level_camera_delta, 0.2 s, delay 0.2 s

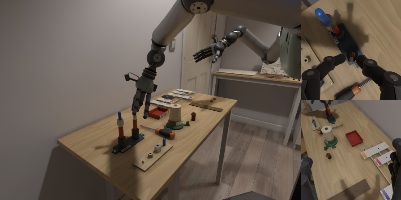R 330 122 1068, -77 51 -38, -46 -4 89, 126, tips 0 -75 145, 23 74 147, 0 74 147, -23 74 147. L -72 286 687, -40 90 -18, -26 7 96, 16, tips 0 18 145, 23 -98 133, 0 -16 147, -23 -98 133. Base. Camera 1238, 0 34 94, 100 1 0

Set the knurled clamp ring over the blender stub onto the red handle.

R500500500500500500500 L525471480502497498518t500510500i500495496m500491500r500495496 B500500500
